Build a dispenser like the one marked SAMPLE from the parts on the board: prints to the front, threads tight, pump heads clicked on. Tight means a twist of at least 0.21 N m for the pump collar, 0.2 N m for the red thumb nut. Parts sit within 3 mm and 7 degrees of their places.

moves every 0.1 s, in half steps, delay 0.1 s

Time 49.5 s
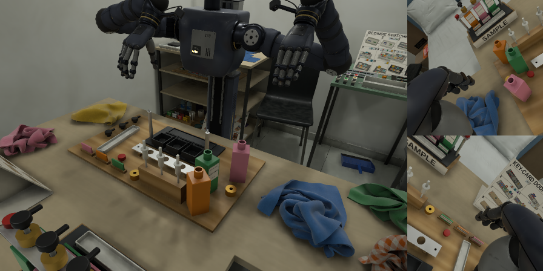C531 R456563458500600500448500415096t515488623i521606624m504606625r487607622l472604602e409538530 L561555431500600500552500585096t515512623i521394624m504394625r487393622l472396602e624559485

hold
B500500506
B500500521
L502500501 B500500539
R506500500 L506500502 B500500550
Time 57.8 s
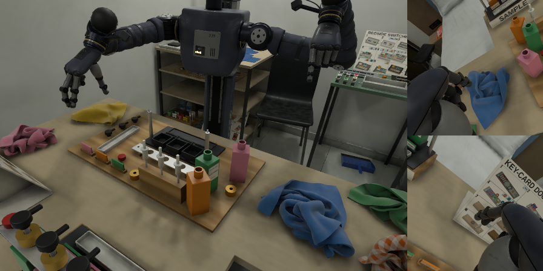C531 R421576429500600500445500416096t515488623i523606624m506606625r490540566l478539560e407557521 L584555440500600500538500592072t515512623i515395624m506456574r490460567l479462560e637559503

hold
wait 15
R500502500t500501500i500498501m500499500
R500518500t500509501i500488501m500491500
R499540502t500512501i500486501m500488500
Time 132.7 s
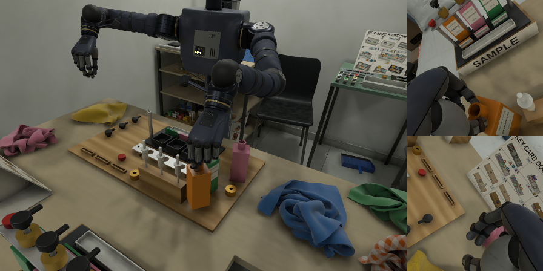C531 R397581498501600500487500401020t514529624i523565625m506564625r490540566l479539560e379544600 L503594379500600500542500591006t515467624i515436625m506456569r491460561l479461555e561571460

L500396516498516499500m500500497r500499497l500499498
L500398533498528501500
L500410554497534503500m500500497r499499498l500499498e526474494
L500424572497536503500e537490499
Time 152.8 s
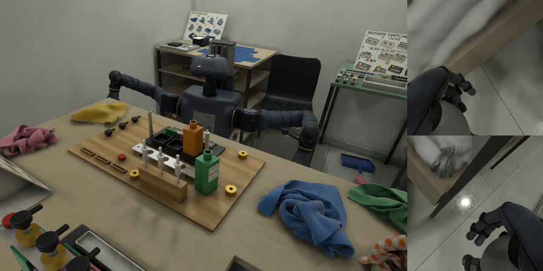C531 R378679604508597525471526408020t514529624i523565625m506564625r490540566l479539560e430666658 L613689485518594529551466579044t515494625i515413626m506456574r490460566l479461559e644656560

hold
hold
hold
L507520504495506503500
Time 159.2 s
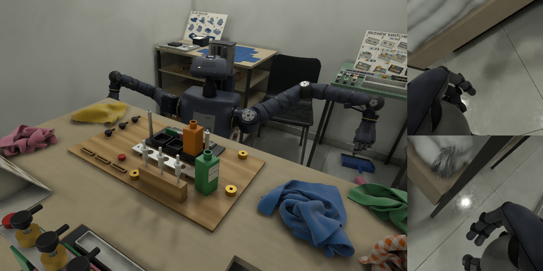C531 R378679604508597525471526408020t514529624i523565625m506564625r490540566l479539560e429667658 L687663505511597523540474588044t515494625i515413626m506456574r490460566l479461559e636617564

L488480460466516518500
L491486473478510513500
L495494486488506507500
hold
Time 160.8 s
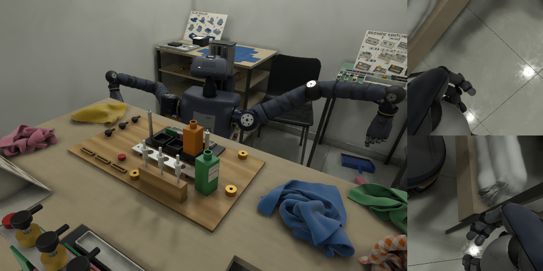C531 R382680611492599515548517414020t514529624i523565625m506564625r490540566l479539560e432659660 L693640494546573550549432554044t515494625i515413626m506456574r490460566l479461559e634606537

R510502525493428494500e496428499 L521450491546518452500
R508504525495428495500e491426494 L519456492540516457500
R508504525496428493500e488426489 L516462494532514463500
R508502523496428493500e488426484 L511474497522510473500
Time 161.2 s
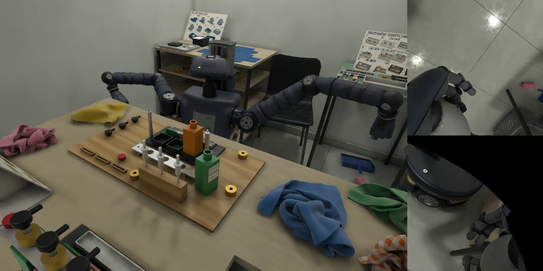C531 R384681616490599506585511449020t514529624i523565625m506564625r490540566l479539560e432644660 L698629492572535560527406522044t515494625i515413626m506456574r490460566l479461559e626597527

R508502523498428493500e487428480 L507482498515508481500
R507502522500426492500e488426476 L504490499
R507502522500428492500e490430475
R507504520500436492500e493444478
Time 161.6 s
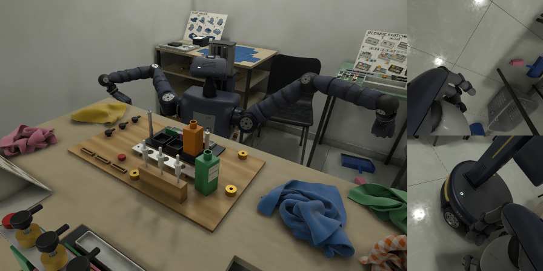C531 R385682621495600500600505500020t514529624i523565625m506564625r490540566l479539560e429629656 L699625492578521560517402512044t515494625i515413626m506456574r490460566l479461559e622594525

R506502516502446494500e496458482
R503502511501460496500e498466485 L500500500501500498500
R502500507501474498500e501478490
R503500505501488498500 L500500500500500500500
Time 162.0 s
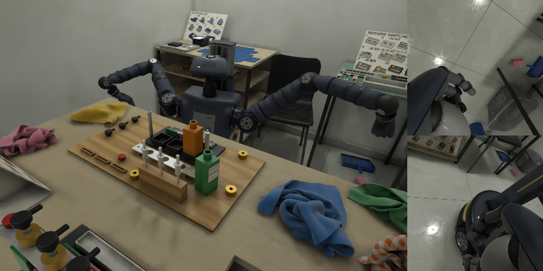C531 R387682624499600499594501535020t514529624i523565625m506564625r490540566l479539560e428619652 L699625492578520560516402512044t515494625i515413626m506456574r490460566l479461559e622593526

hold
L500500500
hold
L501504498t500497500i500503500
L496518491497498503500t500490500i500511500
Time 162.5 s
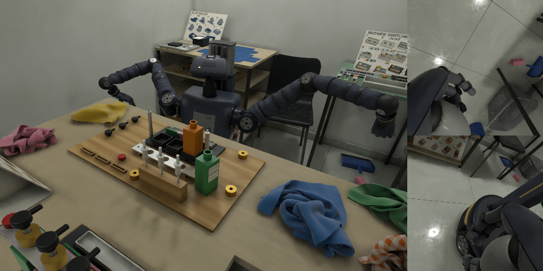C531 R387682624500600500592500538020t514529624i523565625m506564625r490540566l479539560e428618652 L699625492578520560516402512044t515494625i515413626m506456574r490460566l479461559e622594526

L489538479494496507500t500490500i500511500
L484564465491494512500t500491500i500504500
L478584457488492515500t500498500i500504500e517528475
L474592456488490515500t500498500
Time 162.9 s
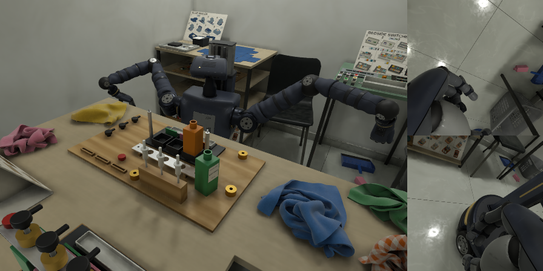C531 R387682624500600500593500538020t514529624i523565625m506564625r490540566l479539560e428618652 L697633487575527560521404517029t515484625i515423626m506456574r490460566l479461559e625597523

L470592457486490515500t500498499i500505499
L469592461486492515500t500488498i501513498m500500498r500500498l500500498
L468594465486492515500t500499500i499500500m501500500r499500500l500500501
L464594466486492515500m500500501r500500501l500500501e519530492
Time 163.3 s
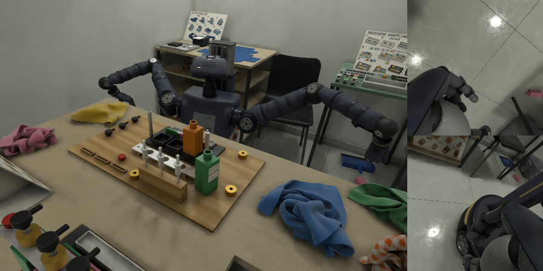C531 R387682624500600500593500538020t514529624i523565625m506564625r490540566l479539560e428618652 L691653478567540562530409528021t515479624i516430625m506456574r490460566l479461559e629604519

L463594469484492514500m500500501r500500501e518528494
L461592473484492514500i500498500e519530499
L459592475484490514500e518532501
L459594477484490514500e518532501
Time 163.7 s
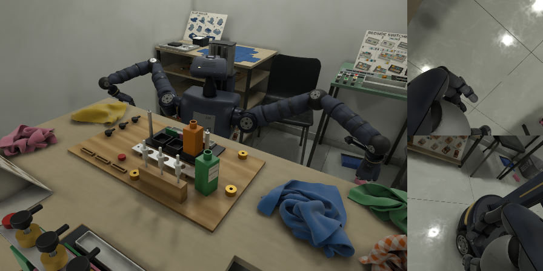C531 R387682624500600500593500538020t514529624i523565625m506564625r490540566l479539560e428618652 L683674472558554561537416539024t515480624i515426625m506456574r490460566l478461560e633610518

L456594480484492514500e518532503
L453592482484492514500e515530504
L452592485484492512500e514528504
L452592487484492512500e512526503
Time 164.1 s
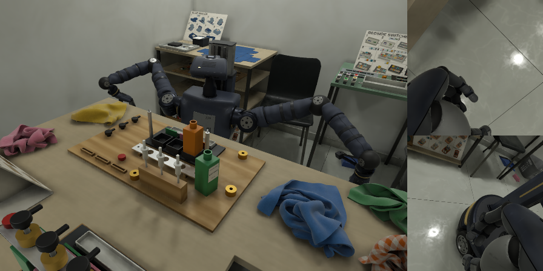C531 R387682624500600500593500538020t514529624i523565625m506564625r490540566l479539560e428618652 L673694467548566558542425551024t515481624i515426625m506456574r490460566l478461560e636617518

L449592489484492512500e510524503
L446590492482492512500
L446588494482492512500
L443588497482490512500
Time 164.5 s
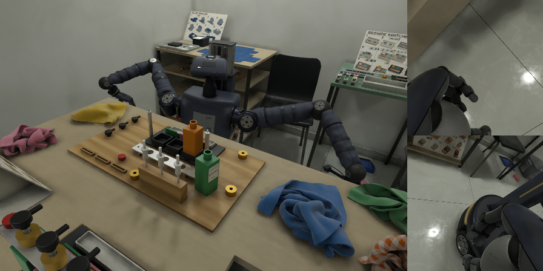C531 R387682624500600500593500538020t514529624i523565625m506564625r490540566l479539560e428618652 L662714465538576552545435561024t515481624i515426625m506456574r490460566l478461560e639623518

L442588499482490512500
L439588503482492512500
L439586505480492511500
L438584507480492511500
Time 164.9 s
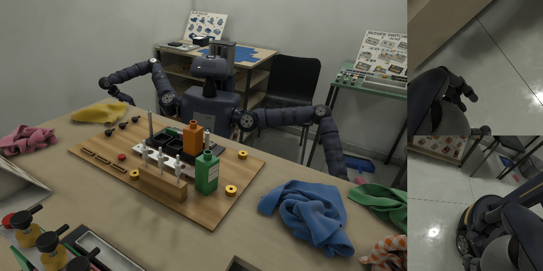C531 R387682624500600500593500538020t514529624i523565625m506564625r490540566l479539560e428618652 L649734464528585545545447572024t515481624i515426625m506456574r490460566l478461560e640628517

L435582510481490509500
L433582511481490509500
L436576514481492509500
L456552511488494507500
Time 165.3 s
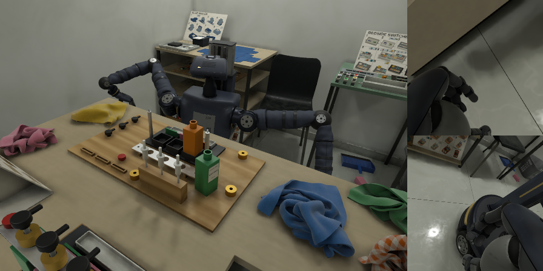C531 R387682624500600500593500538020t514529624i523565625m506564625r490540566l479539560e428618652 L635752465519592534544461581024t515481624i515426625m506456574r490460566l478461560e641634514

L476526506493498504500
L487514501496498501500
L489512503496498501500
L489512503
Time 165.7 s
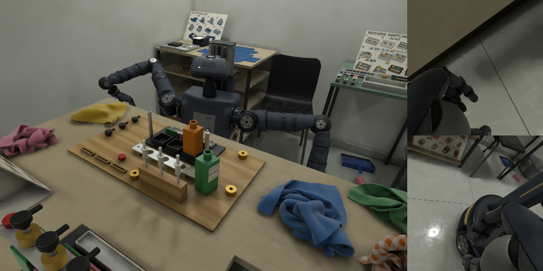C531 R387682624500600500593500538020t514529624i523565625m506564625r490540566l479539560e428618652 L628760467514595528542468585024t515481624i515426625m506456574r490460566l478461560e641638512

L489512503498500501500
L489512503498498501500
L489512503496498501500
L487512503495498503500
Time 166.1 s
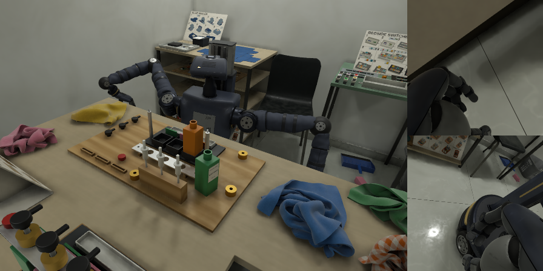C531 R387682624500600500593500538020t514529624i523565625m506564625r490540566l479539560e428618652 L625763467513596526542471586024t515481624i515426625m506456574r490460566l478461560e641639511

L491510504e490500483
L493510502498498501500e483494471
L489514503496498501500e481494462
L476522506495500503500e480504460
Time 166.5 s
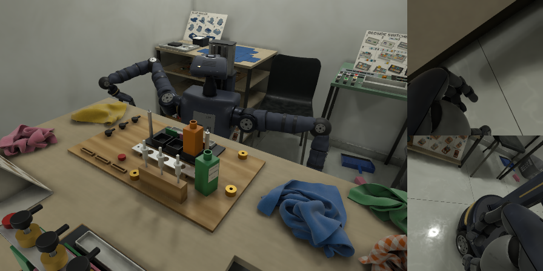C531 R387682624500600500593500538020t514529624i523565625m506564625r490540566l479539560e428617652 L623764468512596524541473587024t515481624i515426625m506456574r490460566l478461560e639639507

L468526510493498504500e487518470
L467532514493496504500
L470532513491496504500
L463536515491496504500
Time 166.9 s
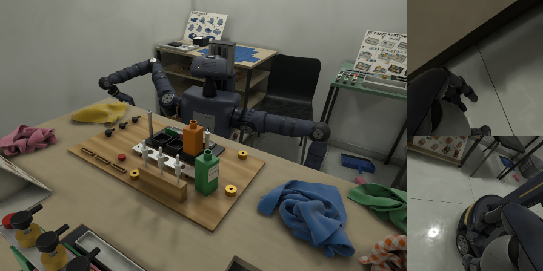C531 R387682624500600500593500538020t514529624i523565625m506564625r490540566l479539560e428617652 L617770469509598519540479589024t515481624i515426625m506456574r490460566l478461560e636642501

L445546521486494507500
L430558531481490508500
R500500500 L422562537478490507500
L418560538478490507500
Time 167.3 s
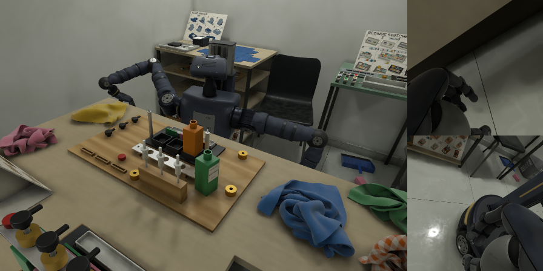C531 R387682624500600500593500538020t514529624i523565625m506564625r490540566l479539560e428617652 L606780474504599510536489593024t515481624i515426625m506456574r490460566l478461560e640657509

L413554541477490508500
L414550544477490508500
L425540542480492507500
L437530537482494504500e472576575
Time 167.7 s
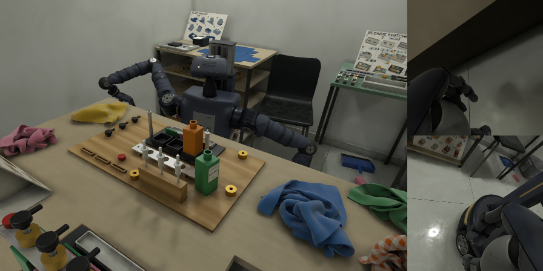C531 R387682624500600500593500538020t514529624i523565625m506564625r490540566l479539560e428617652 L588792482498600494529506596024t515481624i515426625m506456574r490460566l478461560e640681528

L454522527487496503500
L470514519491496502500
L485506509
hold
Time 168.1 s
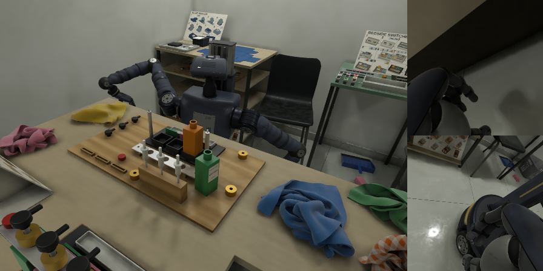C531 R387682624500600500593500538020t514529624i523565625m506564625r490540566l479539560e428618652 L578797487496599484525516595024t515481624i515426625m506456574r490460566l478461560e635694540

hold
hold
R500498500 L500498500
R500494500e500492500 L500492500e500492500
R500486500e500484500 L500486500e500484500
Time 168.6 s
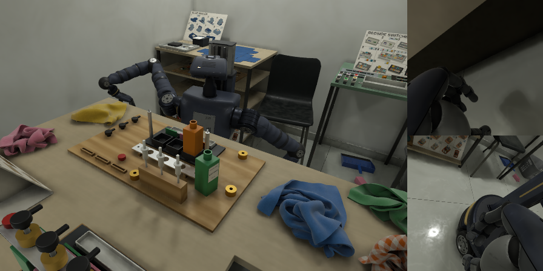C531 R387682624500600500593500538020t514529624i523565625m506564625r490540566l479539560e428618652 L577797488496599483525517595024t515481624i515426625m506456574r490460566l478461560e634694541

R500480500e500478500 L500480500e499478502
R500474500e500474500 L500474500e499474502
R500468500e500466500 L500468500e500466500
R500460500e500460500 L500462500e500460500
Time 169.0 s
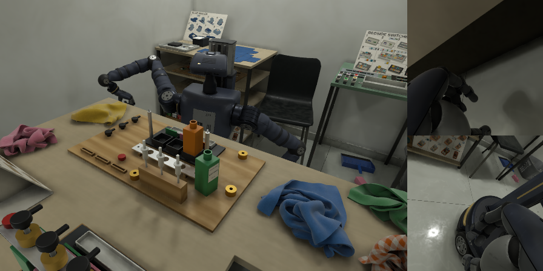C531 R387677624500600500593500538020t514529624i523565625m506564625r490540566l479539560e428613652 L577792488496599483525517595024t515481624i515426625m506456574r490460566l478461560e634690541

R500456500e500456500 L500456500e500456500
R500450500e500454500 L500450500e502452499
R500444500e502452499 L500444500e505446495
R500448500e502454499 L500448500e505450497
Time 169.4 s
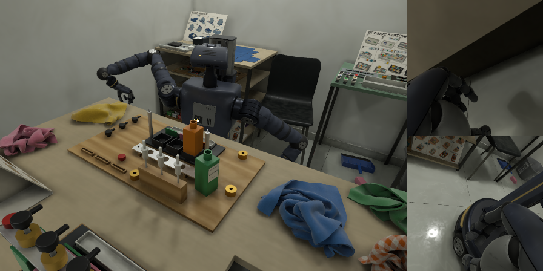C531 R387667624500600500593500538020t514529624i523565625m506564625r490540566l479539560e428604652 L577782488496599483525517595024t515481624i515426625m506456574r490460566l478461560e635681541

R500456500e500458500 L502456501e502456501
R500460500e500460500 L500460500e499460502
R500460500e500460500 L500460500e500460500
R500462500e500460500 L500462500e500460500
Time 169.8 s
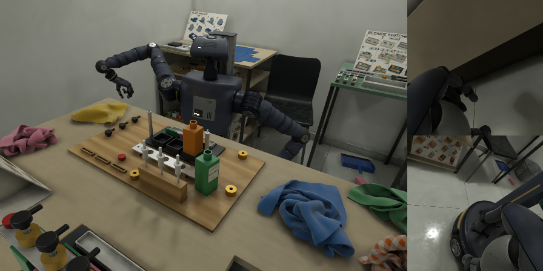C531 R387657624500600500593500538020t514529624i523565625m506564625r490540566l479539560e429595652 L577772488496599483525517595024t515481624i515426625m506456574r490460566l478461560e635671540

R500460500e500458500 L500460500e500458500
R500460500e500458500 L500460500e499460502
R500462500e500460500 L500460500e499460502
R500458500e500460500 L500458500e500458500
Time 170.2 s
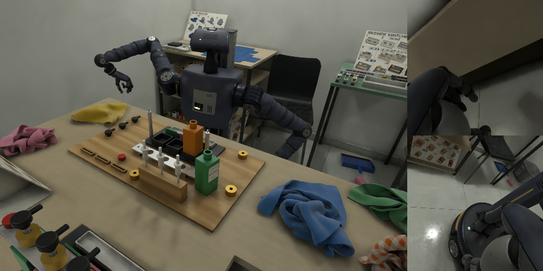C531 R387648624500600500593500538020t514529624i523565625m506564625r490540566l479539560e429586652 L577763488496599483525517595024t515481624i515426625m506456574r490460566l478461560e635662540

R500458500e500458500 L500458500e500458500
R500460500e500458500 L500460500e500460500
R500460500e500460500 L500462500e500460500
R500460500e500460500 L500460500e500460500
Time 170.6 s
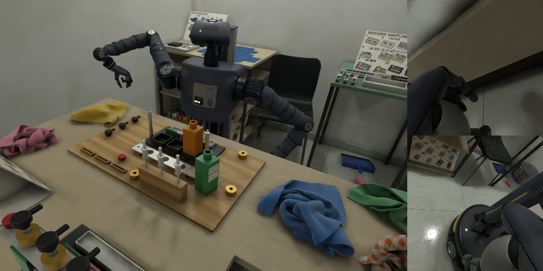C531 R387640624500600500593500538020t514529624i523565625m506564625r490540566l479539560e429577652 L577755488496599483525517595024t515481624i515426625m506456574r490460566l478461560e635653541

R500460500e500460500 L500460500e500460500
R500460500e500460500 L500460500e500460500
R500460500e500460500 L500460500e500460500
R500460500e500460500 L500460500e500460500
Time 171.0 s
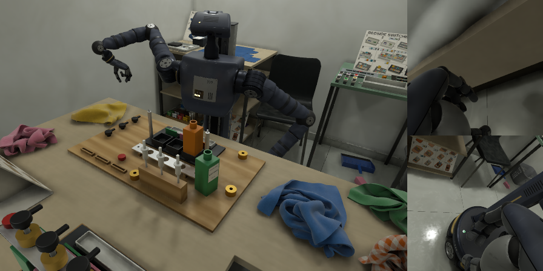C531 R387631624500600500593500538020t514529624i523565625m506564625r490540566l479539560e429569652 L577746488496599483525517595024t515481624i515426625m506456574r490460566l478461560e635645540

R500460500e500460500 L500460500e500460500
R500460500e500460500 L500460500e500460500
R500460500e500460500 L500460500e500460500
R500460500e500460500 L500460500e500460500
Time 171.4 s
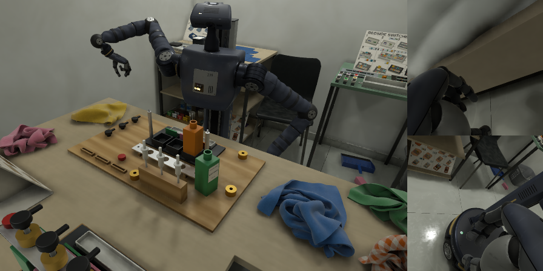C531 R387624624500600500593500538020t514529624i523565625m506564625r490540566l479539560e429560652 L577739488496599483525517595024t515481624i515426625m506456574r490460566l478461560e635636540

R500460500e500460500 L500460500e499460502
R500458500e500460500 L500458500e500458500
R500460500e500460500 L500460500e500460500
R500462500e500460500 L501462498e500462500
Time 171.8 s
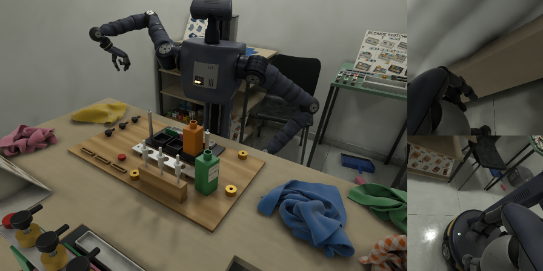C531 R387614624500600500593500538020t514529624i523565625m506564625r490540566l479539560e429552652 L577729488496599483525517595024t515481624i515426625m506456574r490460566l478461560e635627541

R500460500e500460500 L500462500e500460500
R500458500e500460500 L500458500e500458500
R500458500e500460500 L500458500e500458500
R500460500e500460500 L500460500e500460500
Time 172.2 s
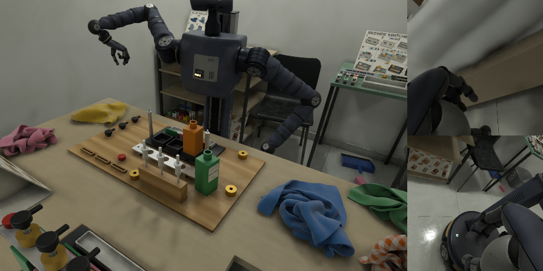C531 R387606624500600500593500538020t514529624i523565625m506564625r490540566l479539560e429543652 L577721488496599483525517595024t515481624i515426625m506456574r490460566l478461560e635619540

R500460500e500460500 L500460500e500458500
R500458500e500458500 L500458500e500458500
R502460501e500458500 L500460500e499458502
R500458500e500458500 L500458500e500458500
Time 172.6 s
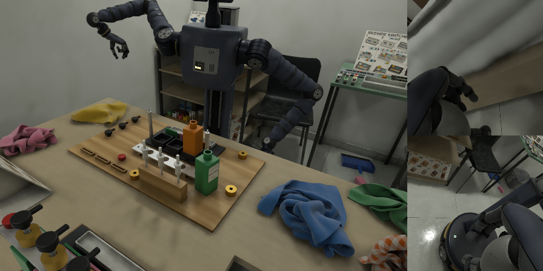C531 R387596624500600500593500538020t514529624i523565625m506564625r490540566l479539560e429534652 L577711488496599483525517595024t515481624i515426625m506456574r490460566l478461560e635610540

R500456500e500458500 L500456500e500458500
R501458498e500458500 L500458500e500458500
R500462500e500458500 L500462500e498460501
R500468500e498460499 L500468500e495464503
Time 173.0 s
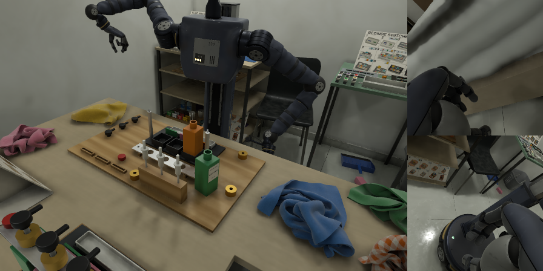C531 R387588624500600500593500538020t514529624i523565625m506564625r490540566l479539560e429525652 L577703488496599483525517595024t515481624i515426625m506456574r490460566l478461560e635601540

R500474500e498466501 L500474500e495472505
R500480500e498478499 L500480500e497480503
R500486500e500488500 L500486500e500486500
L500494500
